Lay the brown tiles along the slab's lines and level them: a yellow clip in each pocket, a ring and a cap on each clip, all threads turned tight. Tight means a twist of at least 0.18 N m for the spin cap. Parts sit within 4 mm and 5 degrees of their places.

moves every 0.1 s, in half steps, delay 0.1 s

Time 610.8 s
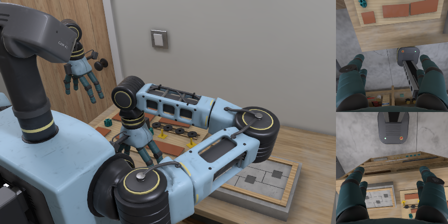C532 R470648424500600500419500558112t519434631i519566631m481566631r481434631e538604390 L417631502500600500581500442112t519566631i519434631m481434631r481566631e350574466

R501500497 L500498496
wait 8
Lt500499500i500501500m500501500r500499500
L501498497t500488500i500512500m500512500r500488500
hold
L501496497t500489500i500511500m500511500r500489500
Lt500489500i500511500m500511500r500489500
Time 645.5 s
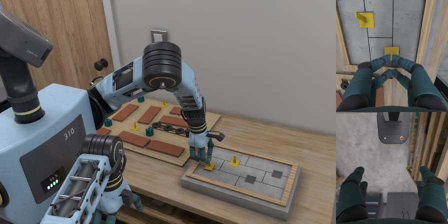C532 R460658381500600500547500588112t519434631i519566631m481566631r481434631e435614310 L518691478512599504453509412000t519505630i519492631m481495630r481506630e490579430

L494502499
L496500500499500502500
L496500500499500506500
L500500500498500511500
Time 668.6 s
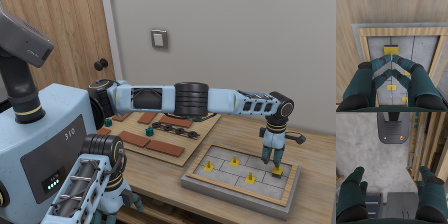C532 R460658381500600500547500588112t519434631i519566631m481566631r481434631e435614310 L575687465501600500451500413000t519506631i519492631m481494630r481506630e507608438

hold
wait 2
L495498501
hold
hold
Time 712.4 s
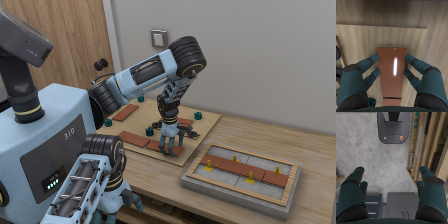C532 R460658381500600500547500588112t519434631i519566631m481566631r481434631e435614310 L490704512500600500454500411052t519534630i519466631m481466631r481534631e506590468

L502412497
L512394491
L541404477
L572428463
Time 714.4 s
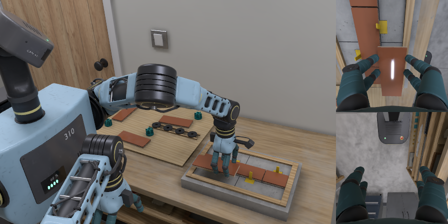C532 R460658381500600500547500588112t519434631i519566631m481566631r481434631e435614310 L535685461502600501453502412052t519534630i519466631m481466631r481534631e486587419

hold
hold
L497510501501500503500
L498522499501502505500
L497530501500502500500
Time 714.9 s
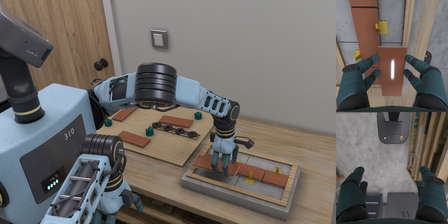C532 R460658381500600500547500588112t519434631i519566631m481566631r481434631e435614310 L535686460502600501453502412052t519534630i519466631m481466631r481534631e486586419

L496526502499500490500
L495520504497500485500
L495514504497500485500
L495510504
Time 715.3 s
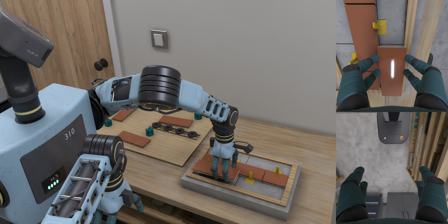C532 R460658381500600500547500588112t519434631i519566631m481566631r481434631e435614310 L535691461505600500452503412052t519534630i519466631m481466631r481534631e488588420

L496510502
L497510501
L496510500t500489498i500519496m500519496r500481496
Lt500496500i500507499m500507499r500494499
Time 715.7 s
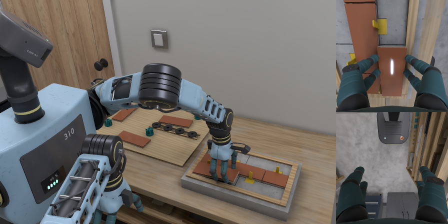C532 R460658381500600500547500588112t519434631i519566631m481566631r481434631e435614310 L535693461509600500452504412052t519534630i519466631m481466631r481534631e489588420

Lt500501500i500499500m500499500r500501500
Lt500503500i500497500m500497500r500503500
Lt500505500i500495500m500495500r500505500
hold
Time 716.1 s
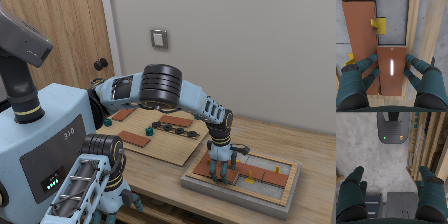C532 R460658381500600500547500588112t519434631i519566631m481566631r481434631e435614310 L535694461509600500452504412056t519536630i519463631m481464631r481536631e489588421

Li500497500
hold
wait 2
L497478501t500501501i500499500m500499500r500501500
L496456502
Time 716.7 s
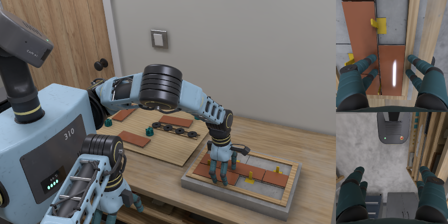C532 R460658381500600500547500588112t519434631i519566631m481566631r481434631e435614310 L534694461509600500452504412063t519540630i519460631m481460631r481540631e489588420

L497438505e476468498
L494436515i500499500r500501500
L483454546500498500500
L473474582499498502500
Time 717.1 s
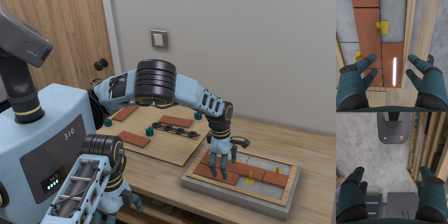C532 R460658381500600500547500588112t519434631i519566631m481566631r481434631e435614310 L534687461509600500452504412065t519541631i519460631m481460631r481540631e486584420

L463492612501496503500
L460500629500496504500
L456502636e552492586
L455502638501496503500e551494595
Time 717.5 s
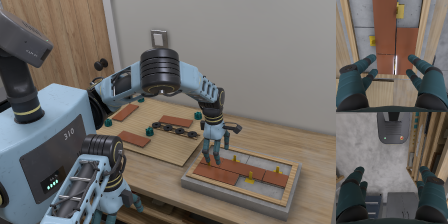C532 R460658381500600500547500588112t519434631i519566631m481566631r481434631e435614310 L529683477508600499454503411065t519541631i519459631m481459631r481541631e490581428

L452502639502496504500e547500599
L452502639502496504500
L453502637502498504500
L455502638502498504500
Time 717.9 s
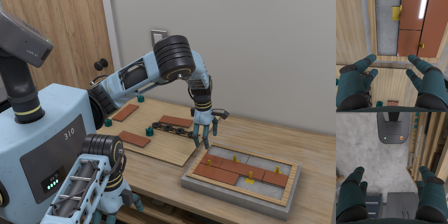C532 R460658381500600500547500588112t519434631i519566631m481566631r481434631e435614310 L522683500506600499456502410065t519541631i519459631m481459631r481541631e498580445

L455502638502496504500
L454502640502496504500e521526607
L453502637502496504500e513528609
L453500637502496504500e506532610
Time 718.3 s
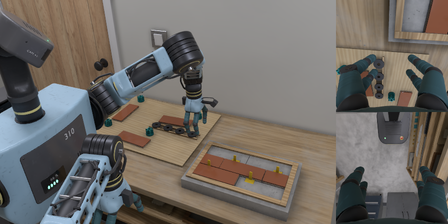C532 R460658381500600500547500588112t519434631i519566631m481566631r481434631e435614310 L514684524504600499457501410065t519541631i519459631m481459631r481541631e504584463

L453500637502496504500e500540608
L456502636e493544607
L458514628502498504500e486548603
L463526612
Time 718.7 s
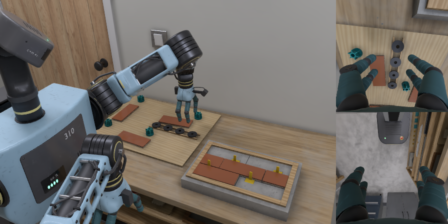C532 R460658381500600500547500588112t519434631i519566631m481566631r481434631e435614310 L507684546501600499459500409065t519541631i519459631m481459631r481541631e504590482

L473542579502498501500
L485550547
L493540519
hold
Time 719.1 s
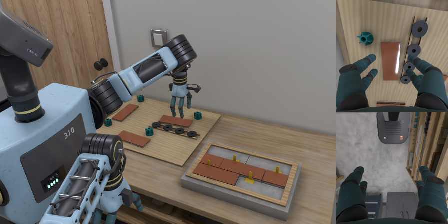C532 R460658382500600500547500588112t519434631i519566631m481566631r481434631e435614310 L502691562500600499460499408065t519541631i519459631m481459631r481541631e501598495

hold
hold
hold
L500514500
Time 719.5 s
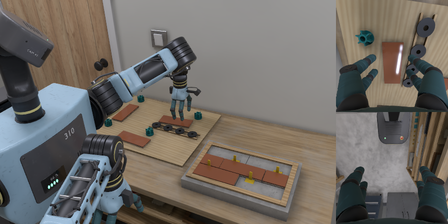C532 R460658381500600500547500588112t519434631i519566631m481566631r481434631e435614310 L502693563500600500460500408065t519541631i519459631m481459631r481541631e500599497

L501530498
L502542497
L501544498
L499542497
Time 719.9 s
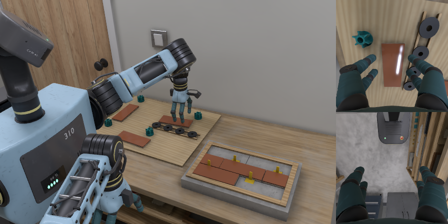C532 R460658381500600500547500588112t519434631i519566631m481566631r481434631e435614310 L502696563500600500460500408065t519541631i519459631m481459631r481541631e500601498

L498538499
L497524498
hold
L498502499
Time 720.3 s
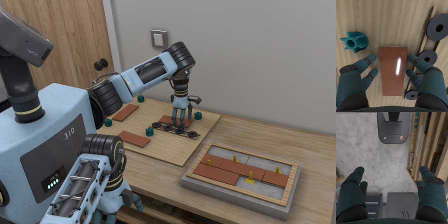C532 R460658381500600500547500588112t519434631i519566631m481566631r481434631e435614310 L502704563500600500460500408065t519541631i519459631m481459631r481541631e500605500

Lt500495500i500506500m500506500r500494500
Lt500499500i500503500m500503500r500497500
Lt500492499i500513499m500513499r500487499
Lt500485498i500522496m500523496r500477496
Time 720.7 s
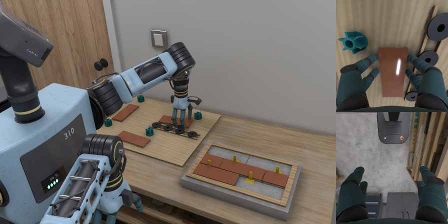C532 R460658381500600500547500588112t519434631i519566631m481566631r481434631e435614310 L502705562500600500460500408061t519539631i519462631m481462631r481538631e500605500

Lt500482497i500527494m500527494r500472494
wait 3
L497498498500500500500
L497500498
hold
hold
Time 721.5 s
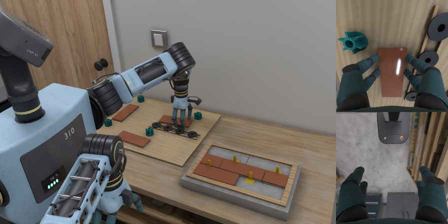C532 R460658381500600500547500588112t519434631i519566631m481566631r481434631e435614310 L502705562500600500460500408052t519535631i519466631m481466631r481534631e500605500

L497474498
L498444496e504470481
L505408491e508454466
L509390480500504500500e511446453
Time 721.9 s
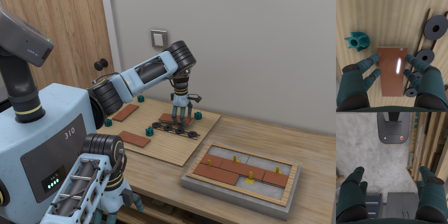C532 R460658382500600500547500588112t519434631i519566631m481566631r481434631e435614310 L502700562500600500460500408052t519535631i519466631m481466631r481534631e500603499

L524404463500528500500e512448444
L539432444500556500500e511452442
L552466431500578500500e510462443
L559486423499588502500e509468445
